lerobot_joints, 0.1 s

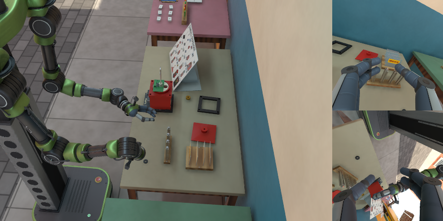R joints 5 10 103 27 -100 -155, 482 -134 277, -42 57 -71, -85 2 52, 55, tips 0 -37 145, 12 35 146, -12 36 146. L joints 3 -15 93 97 -49 6, 563 134 220, 96 -12 -24, -7 -97 23, 31, tips 0 25 146, 12 -23 146, -12 -23 146. Torso joints 752. Base. Camera 740 -1019 1538, -6 67 -74, 100 9 0
{"right_j1.pos": 4.7, "right_j2.pos": 10.3, "right_j3.pos": 103.3, "right_j4.pos": 26.5, "right_j5.pos": -99.9, "right_j6.pos": -155.3, "right_grip.pos": 44, "right_thumb_x.pos": 0.0, "right_thumb_y.pos": -36.8, "right_thumb_z.pos": 145.4, "right_index_x.pos": 11.5, "right_index_y.pos": 35.3, "right_index_z.pos": 146.3, "right_middle_x.pos": -11.5, "right_middle_y.pos": 36.2, "right_middle_z.pos": 146.4, "left_j1.pos": 2.8, "left_j2.pos": -14.6, "left_j3.pos": 93.4, "left_j4.pos": 97.2, "left_j5.pos": -49.3, "left_j6.pos": 6.3, "left_grip.pos": 24, "left_thumb_x.pos": 0.0, "left_thumb_y.pos": 24.6, "left_thumb_z.pos": 145.7, "left_index_x.pos": 11.5, "left_index_y.pos": -23.2, "left_index_z.pos": 146.4, "left_middle_x.pos": -11.5, "left_middle_y.pos": -23.3, "left_middle_z.pos": 146.2, "t1.pos": 751.6, "forward.pos": 0.0, "left.pos": 0.0, "turn_left.pos": 0.0}

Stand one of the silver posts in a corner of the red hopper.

{"right_j1.pos": 4.4, "right_j2.pos": 10.2, "right_j3.pos": 103.5, "right_j4.pos": 26.4, "right_j5.pos": -99.9, "right_j6.pos": -155.1, "right_grip.pos": 44, "right_thumb_x.pos": 0.0, "right_thumb_y.pos": -37.0, "right_thumb_z.pos": 145.5, "right_index_x.pos": 11.5, "right_index_y.pos": 35.6, "right_index_z.pos": 146.3, "right_middle_x.pos": -11.5, "right_middle_y.pos": 36.0, "right_middle_z.pos": 146.4, "left_j1.pos": 3.1, "left_j2.pos": -14.7, "left_j3.pos": 93.5, "left_j4.pos": 97.2, "left_j5.pos": -49.7, "left_j6.pos": 6.2, "left_grip.pos": 25, "left_thumb_x.pos": 0.0, "left_thumb_y.pos": 24.9, "left_thumb_z.pos": 145.8, "left_index_x.pos": 11.5, "left_index_y.pos": -23.5, "left_index_z.pos": 146.5, "left_middle_x.pos": -11.5, "left_middle_y.pos": -23.6, "left_middle_z.pos": 146.3, "t1.pos": 751.6, "forward.pos": 5.4, "left.pos": -16.9, "turn_left.pos": 0.0}
